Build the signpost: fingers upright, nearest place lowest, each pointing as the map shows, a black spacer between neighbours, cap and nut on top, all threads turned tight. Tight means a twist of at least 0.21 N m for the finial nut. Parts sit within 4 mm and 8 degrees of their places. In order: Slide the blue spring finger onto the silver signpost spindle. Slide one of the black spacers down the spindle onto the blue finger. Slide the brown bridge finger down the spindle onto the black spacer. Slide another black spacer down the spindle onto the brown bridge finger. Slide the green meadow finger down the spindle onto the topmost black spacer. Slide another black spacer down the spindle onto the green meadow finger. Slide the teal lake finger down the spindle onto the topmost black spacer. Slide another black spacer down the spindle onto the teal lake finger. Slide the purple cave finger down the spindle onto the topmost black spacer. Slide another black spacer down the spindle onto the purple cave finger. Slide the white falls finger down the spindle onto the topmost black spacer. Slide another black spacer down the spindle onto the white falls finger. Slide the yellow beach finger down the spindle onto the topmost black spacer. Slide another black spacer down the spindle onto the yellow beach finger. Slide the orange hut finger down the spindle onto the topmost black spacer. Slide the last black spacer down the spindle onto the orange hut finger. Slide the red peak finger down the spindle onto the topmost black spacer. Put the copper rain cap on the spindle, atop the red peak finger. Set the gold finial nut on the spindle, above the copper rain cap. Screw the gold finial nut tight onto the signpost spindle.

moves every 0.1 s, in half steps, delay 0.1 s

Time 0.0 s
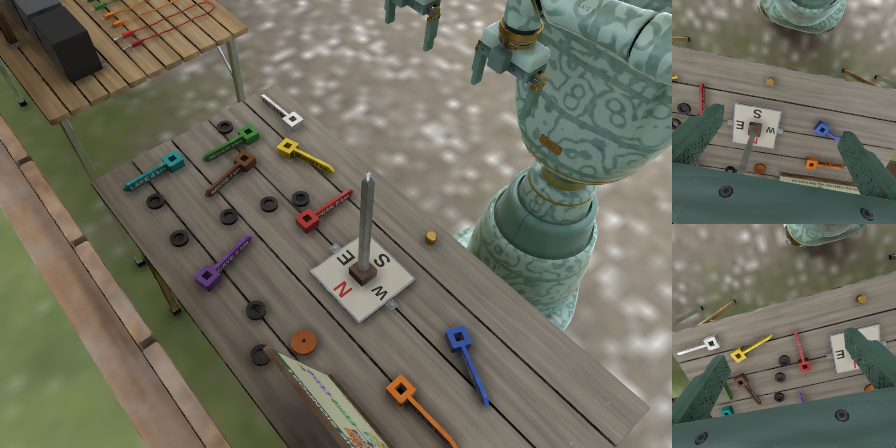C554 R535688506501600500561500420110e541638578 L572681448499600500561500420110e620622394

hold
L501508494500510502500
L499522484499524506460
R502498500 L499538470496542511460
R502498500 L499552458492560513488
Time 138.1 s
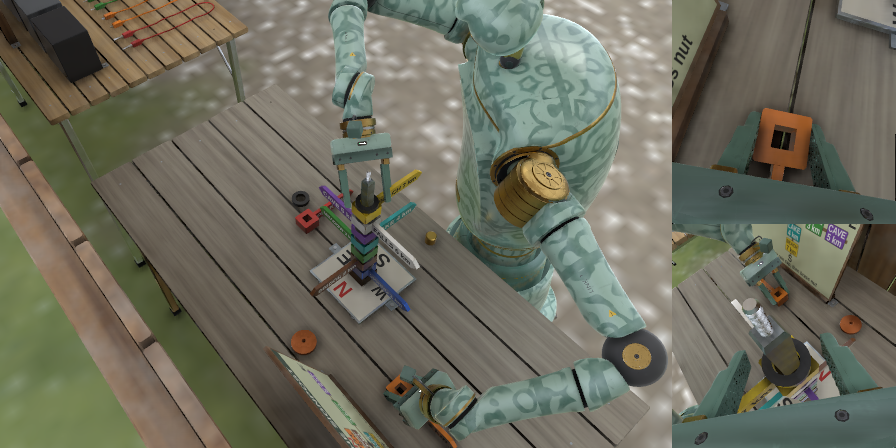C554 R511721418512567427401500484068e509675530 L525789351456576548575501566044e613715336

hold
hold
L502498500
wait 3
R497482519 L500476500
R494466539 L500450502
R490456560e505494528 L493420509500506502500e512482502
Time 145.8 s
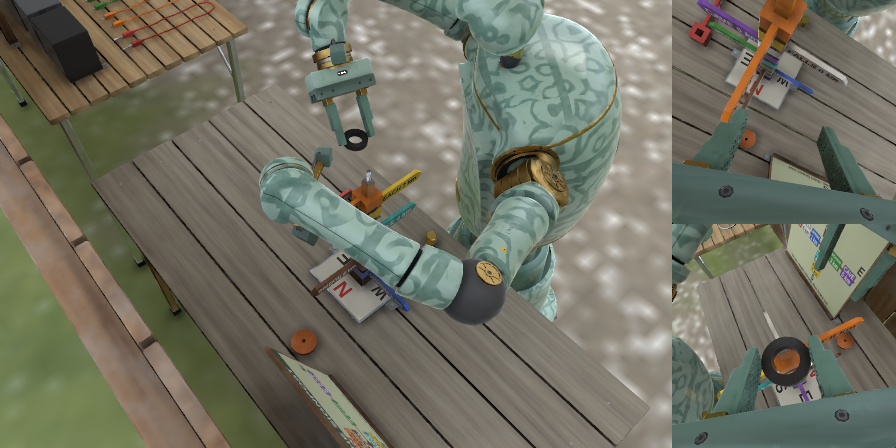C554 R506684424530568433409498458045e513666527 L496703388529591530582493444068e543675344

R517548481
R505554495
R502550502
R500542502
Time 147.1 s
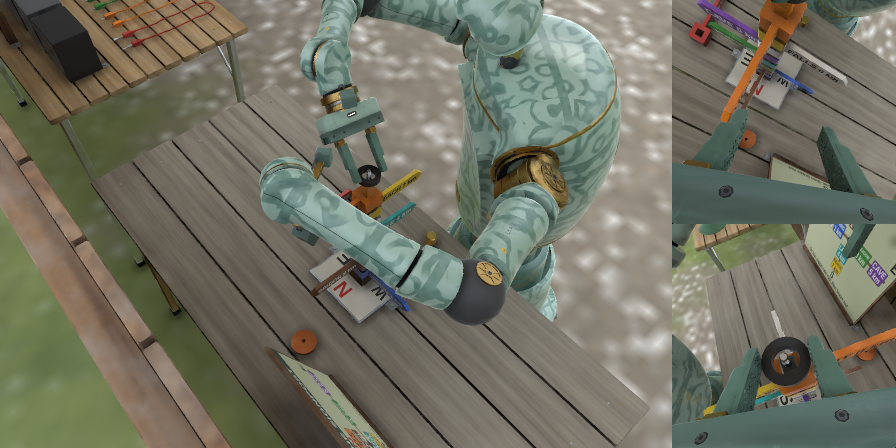C554 R511701418536567435412500452045e509674523 L496703388529591531582493444068e543675344

R500546502
R500538500
R502528500500500500523
R502514502
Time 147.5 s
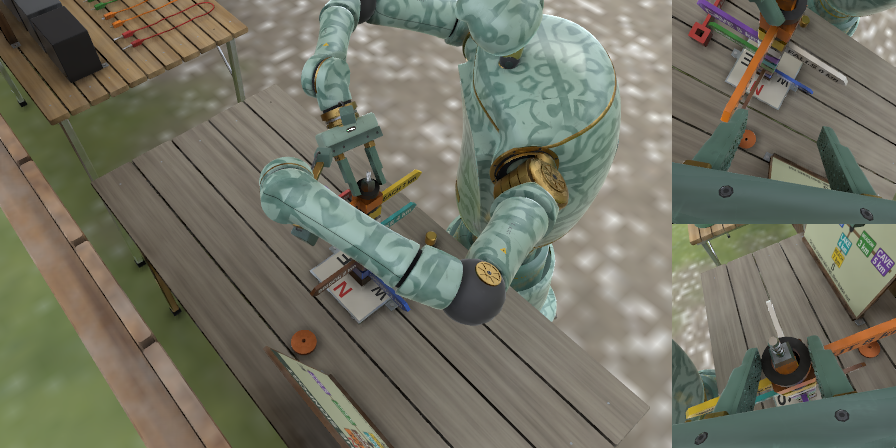C554 R511710418536567435412500452045e508679524 L496703388529591531582493444068e543675344

R500504502
hold
hold
hold
R493482517
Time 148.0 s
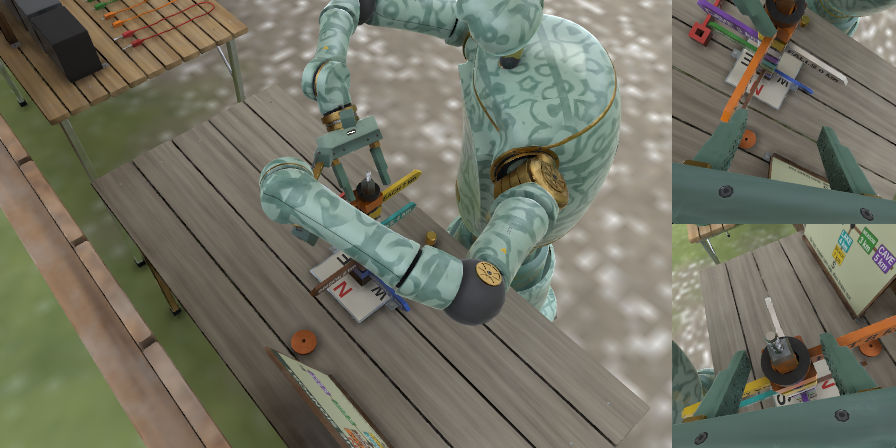C554 R511712418536567435412500452068e507680524 L496703388529591531582493444068e543675344

R482464535
R470456554
R462460565502498500500
R453492575504494499500
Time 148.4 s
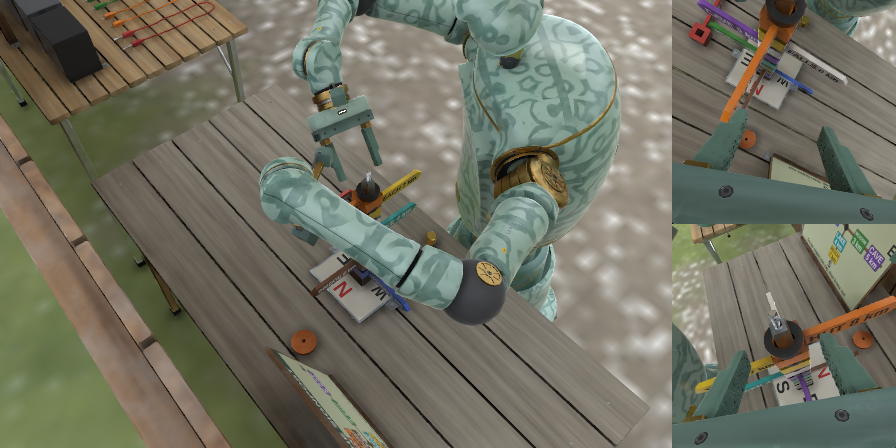C554 R506705427536567435412500452068e508678530 L496703388529591531582493444068e543675344

R444532580504490501500
R440566579504488501500
R443586570504488501500e494538523
R447598559507488503500e494540511
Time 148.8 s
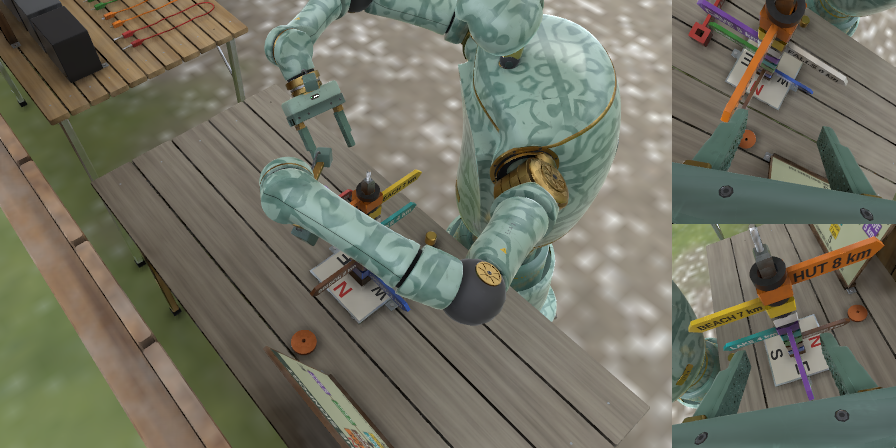C554 R494714444540569439416501446068e508682539 L496703389529591531582493444068e543675344

R448602553505490505500e493542505
R449610547503490506500
R452612542503492506500
R458614537503494508500
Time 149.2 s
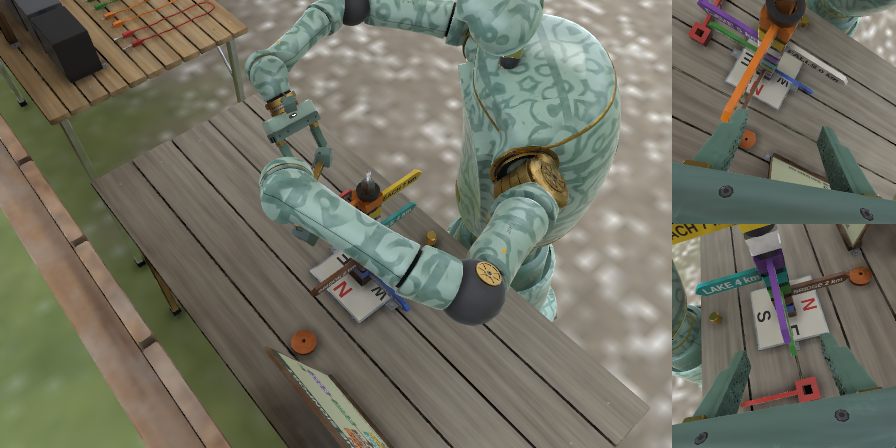C554 R482737456543571444421500439068e506692541 L496703388529591531582493444068e543675344

R463614532505494507500
R467614532507496505500
R471610531507498503500
R480586524505500503500
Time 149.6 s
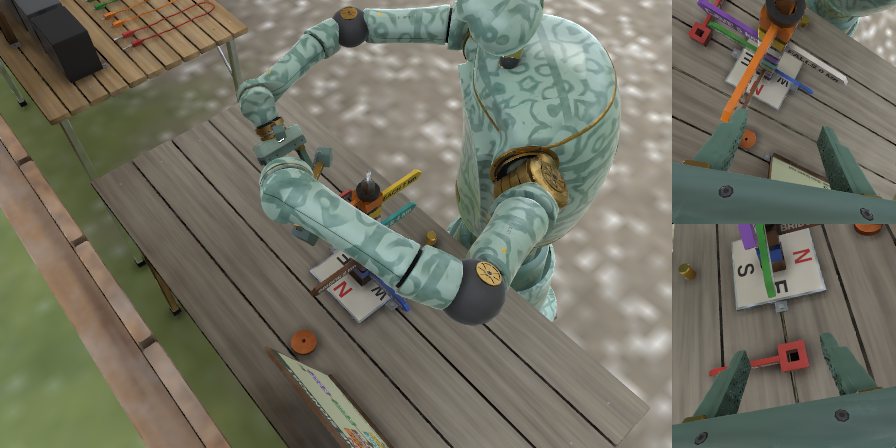C554 R474763463542575449423500436068e506704537 L496703388529591530582493444068e543675344

R488554514
R495526507502500502500
R500508502502500502500
hold
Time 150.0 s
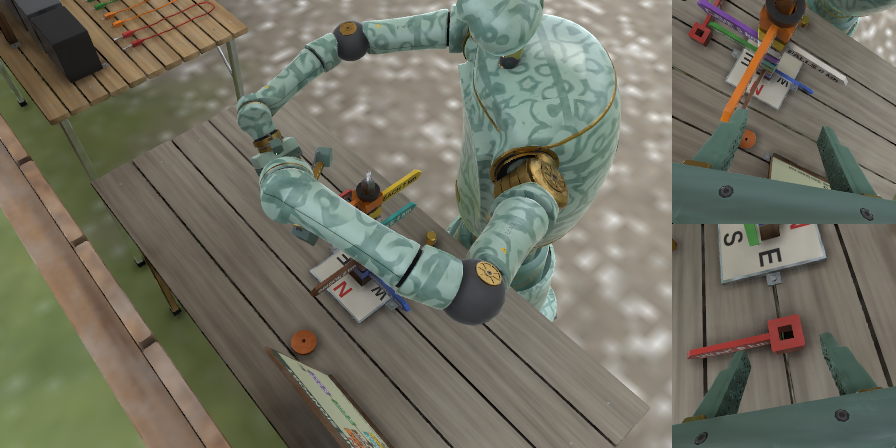C554 R472773466542576450423500436068e506711533 L496703388529591530582493444068e543675344

hold
R508516489
R517540479
R517560481
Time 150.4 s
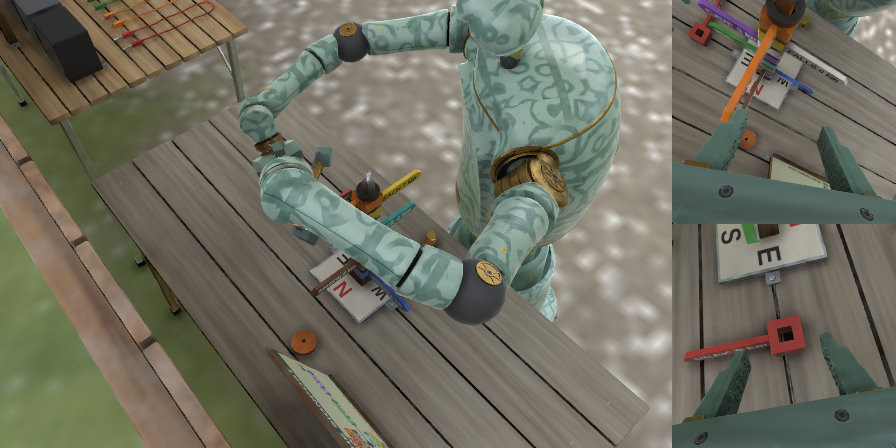C554 R473776464541577451423500436068e506712533 L496703389529591530582493444068e543675344

R512568488
R507556495
R502536498
R500518500
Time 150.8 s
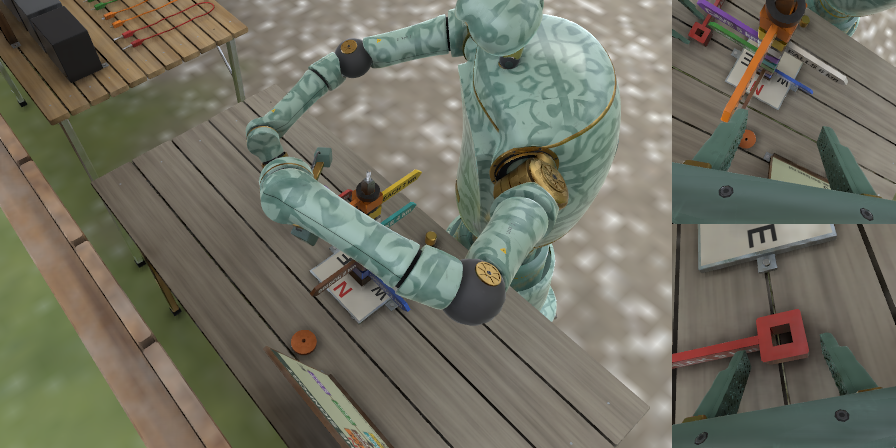C554 R476789462541577451423500436068e508720529 L496703388529591530582493444068e543675344

R500506500500500500460
R500500500500500500460
R500498500500500500460
R502498500500500500490
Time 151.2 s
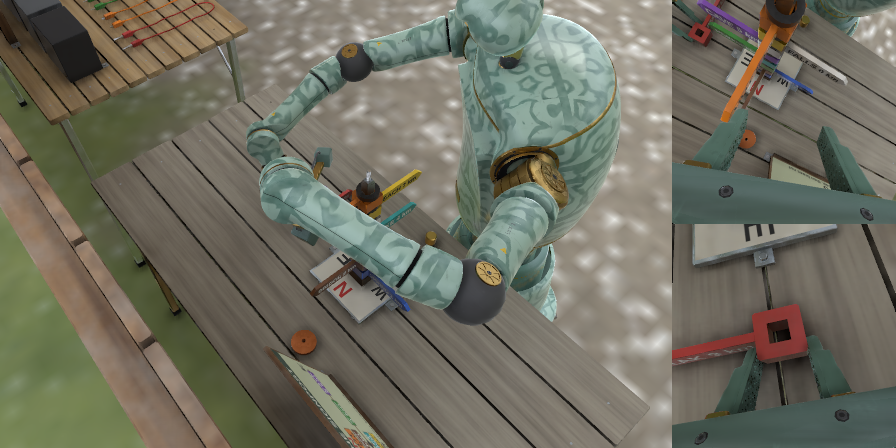C554 R475791462542577451423500436043e508721527 L496703388529591531582493444068e543675344

R502498500500500500490
R500498500500500500490
hold
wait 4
R502474502
